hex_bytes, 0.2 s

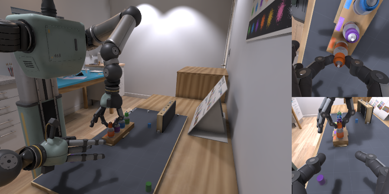R -222 319 503, 37 27 89, 92 -1 -38, 53, tips 0 -36 145, 23 100 131, 0 34 146, -23 102 130. L -150 336 674, -8 100 -1, 99 7 -8, 13, tips 0 15 143, 23 -78 145, 0 -16 146, -23 -78 145. Base. Camera 440, 1 29 96, 100 -2 0

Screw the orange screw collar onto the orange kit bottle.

80080080080080080094A80080080080080080080080080080080080080080080080C85ED3EFF6800800800800800800800800800800800800800800800
